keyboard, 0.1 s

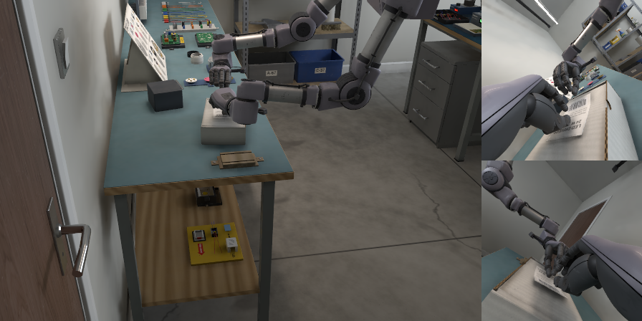R -53 668 1593, 0 67 -74, 0 -74 -67, 8, tips 15 37 124, 22 60 125, 5 60 125, -12 41 60, -27 39 54. L -58 688 1520, -27 76 59, 32 65 -69, 0, tips 17 -37 124, 22 -59 125, 5 -44 75, -11 -40 66, -27 -38 60. Base. Camera 771, 0 51 86, 100 0 0

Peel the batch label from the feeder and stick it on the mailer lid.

R> z3 ring 0 0 2 L> f1 z33 thumb 0 1 0
